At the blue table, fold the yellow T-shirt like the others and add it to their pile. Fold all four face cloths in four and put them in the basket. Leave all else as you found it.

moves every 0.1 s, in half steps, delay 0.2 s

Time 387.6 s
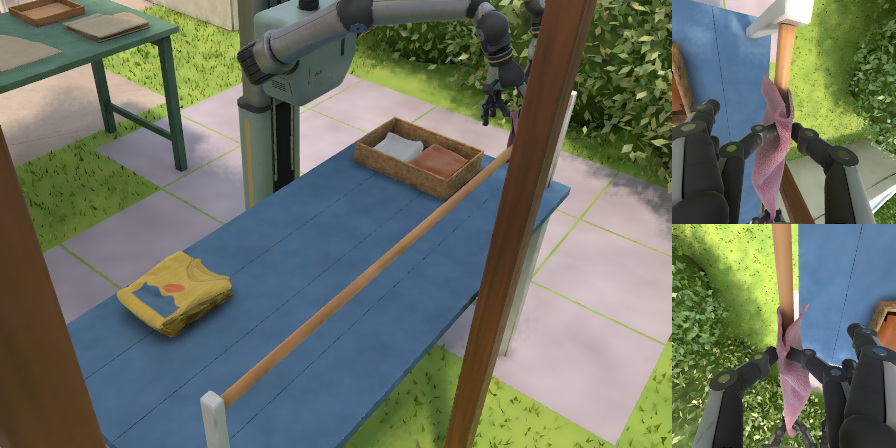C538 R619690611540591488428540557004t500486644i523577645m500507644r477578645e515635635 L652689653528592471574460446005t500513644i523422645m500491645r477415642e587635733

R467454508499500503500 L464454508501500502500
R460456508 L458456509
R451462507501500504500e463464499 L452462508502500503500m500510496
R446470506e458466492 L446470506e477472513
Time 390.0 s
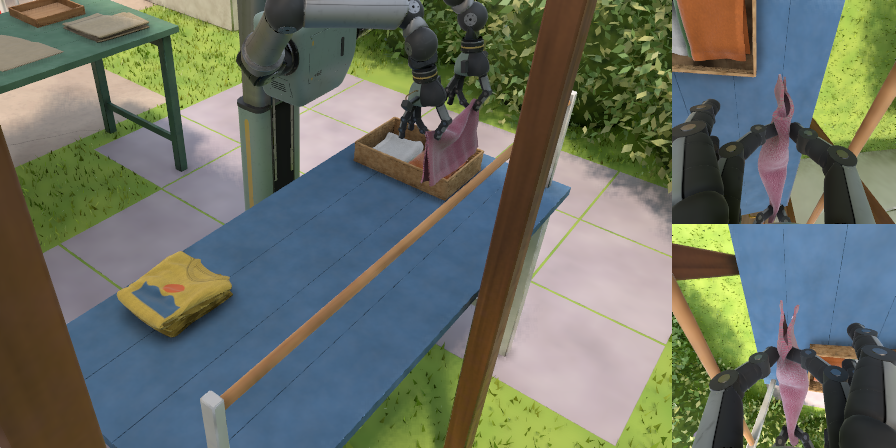C538 R565704600521598494422521559004t500486644i523577645m500508645r477578645e474630606 L597703642511598481579479442005t500513644i523422645m500490646r477415642e582631730

R481536484499500503500 L480534485
R483532485499500503500 L484532487499500503500
R485528489 L485530489e499510484
R488524489 L488526489501500502500
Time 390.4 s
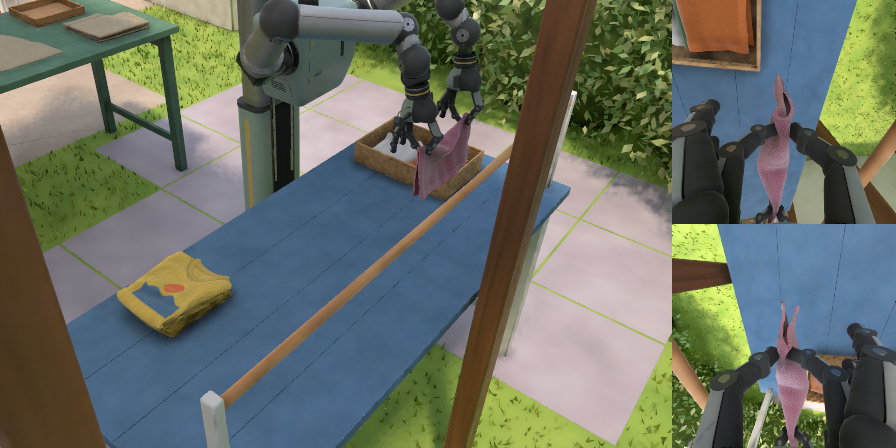C538 R561713596520598495422519559004t500486644i523577645m500508645r477578645e471633602 L593711638510598482579481442005t500513644i523422645m500490646r477415642e582635725

R490520492 L489522491
R491518494501500502500 L491518494
R494514495 L493514497
R495512496 L493512497
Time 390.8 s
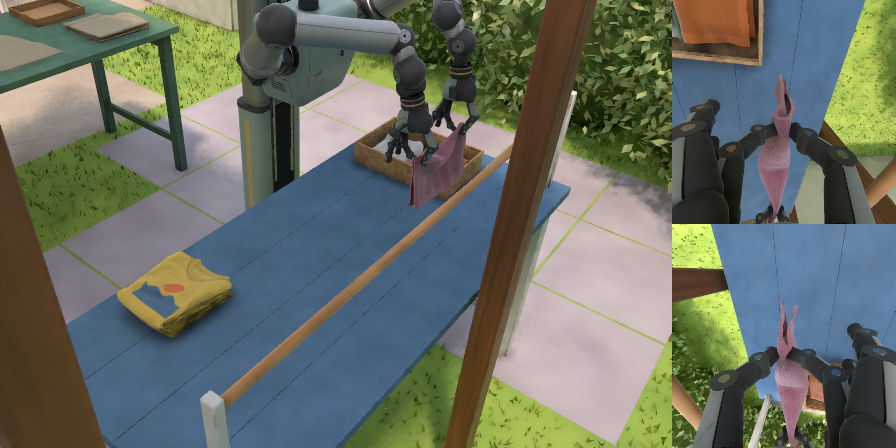C538 R558718593519598495422518559004t500486644i523577645m500508645r477578645e470636600 L590717635509598483579482442005t500513644i523422645m500490646r477415642e582637722

R494508499 L494508499
R496506498 L497506499
R497502499
hold
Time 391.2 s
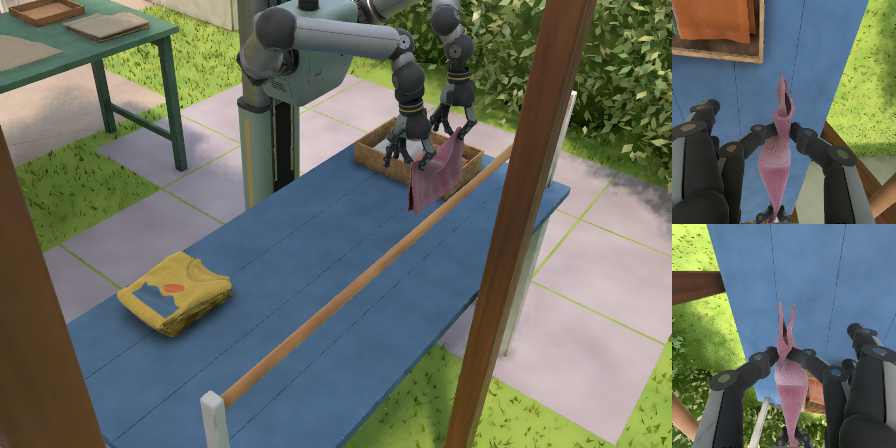C538 R557720592518598496422517560004t500486644i523577645m500508645r477578645e470637599 L589719635509598483579482442005t500513644i523422645m500490646r477415642e582637721

hold
R499500503
hold
hold
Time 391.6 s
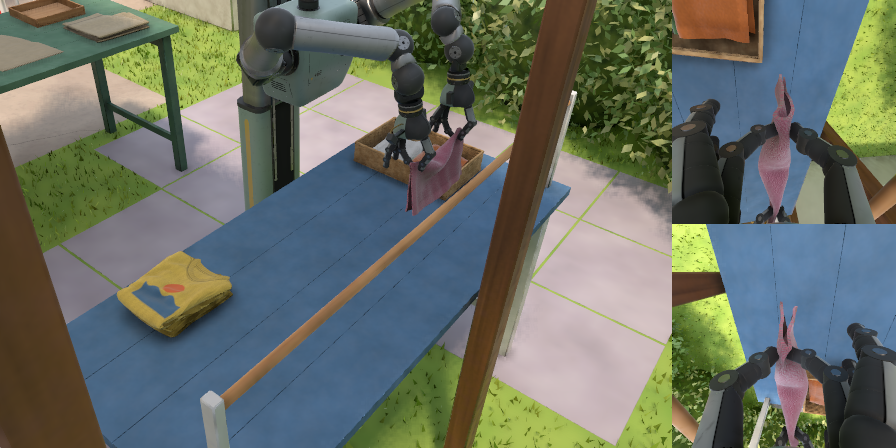C538 R557720592518598495422518560004t500486644i523577645m500508645r477578645e470637599 L589719634509598482579482442005t500513644i523422645m500490646r477415642e582638721

hold
R501500504 L498500504
hold
L499500503
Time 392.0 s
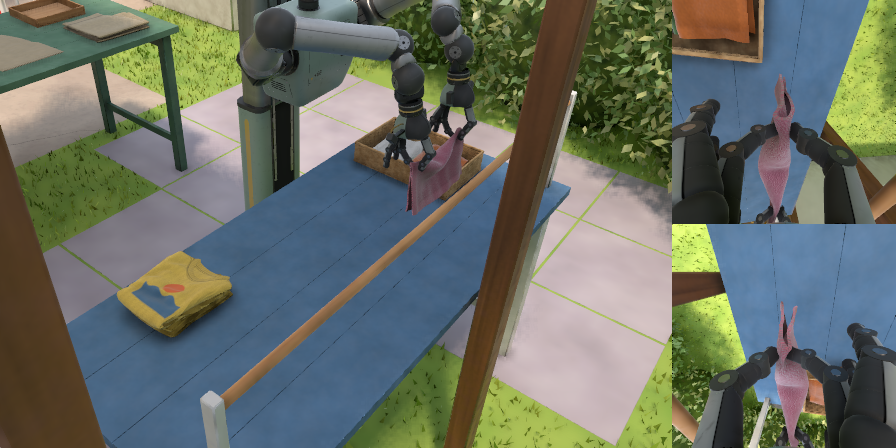C538 R557720592518598495422518560004t500486644i523577645m500508645r477578645e470637599 L589719634509598482579482442005t500513644i523422645m500490646r477415642e582637722

hold
hold
B497499500
B488497500
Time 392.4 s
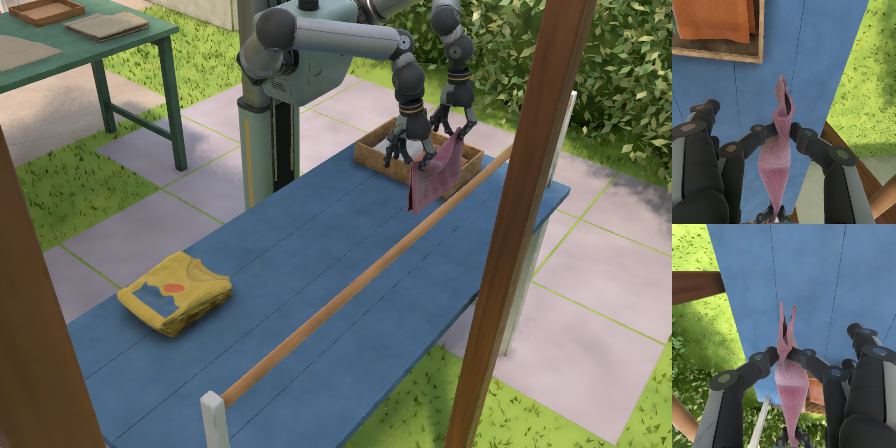C538 R558720592518598495422517560004t500486644i523577645m500508645r477578645e470637599 L589719635509598482579482442005t500513644i523422645m500490646r477415642e582637722

R497500502 B473492500
B459488500
B450485500
B447485500
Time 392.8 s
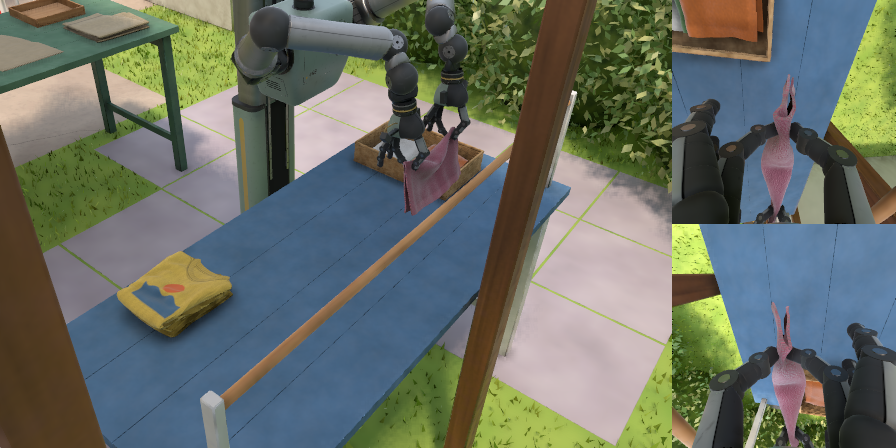C538 R548720596518598496422517560004t500486644i523577645m500508645r477578645e460637603 L580719638509598483579483442005t500513644i523422645m500490646r477415642e572637726

B451486500
B461489500
B475493500
hold
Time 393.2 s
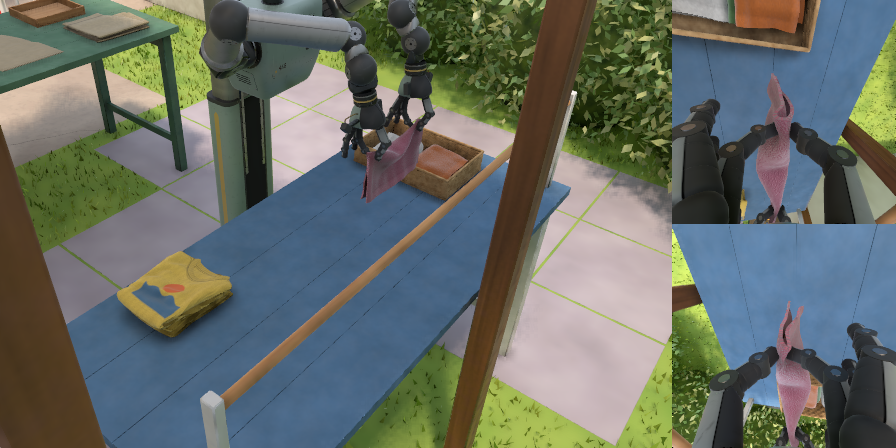C538 R526720604519598495422518560004t500486644i523577645m500508645r477578645e440637611 L558719646510598482579482442005t500513644i523422645m500490646r477415642e551638733

L506504501501500502500
hold
hold
hold
